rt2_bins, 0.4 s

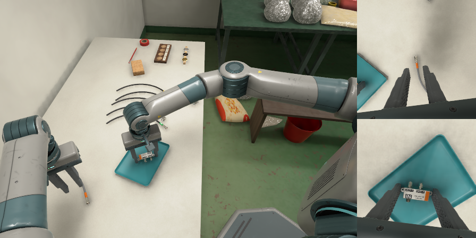R 641 184 819, 4 -3 -100, 47 88 0, 70. L 669 444 946, 0 0 -100, 34 94 0, 30. Camera 239 440 1584, 43 -49 -76, -75 -66 0

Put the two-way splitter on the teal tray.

0 128 129 190 128 128 128 116 128 128 128 128 128 128 196
